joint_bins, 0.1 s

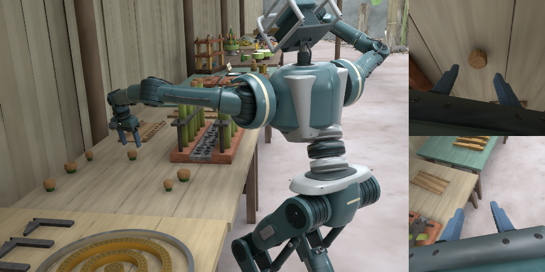R joints 136 73 -96 104 -101 89 -143, 483 -427 1138, 70 -20 -68, -21 -98 6, 50. L joints 104 52 -123 57 -56 70 112, 568 432 812, 12 -23 -97, 90 43 0, 66. Torso joints 262. Base. Camera -1023 1050 1350, 81 -50 -30, -53 -84 -5

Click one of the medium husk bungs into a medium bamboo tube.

128 128 128 128 128 128 128 117 128 128 128 128 128 128 128 154 128 128 128 128
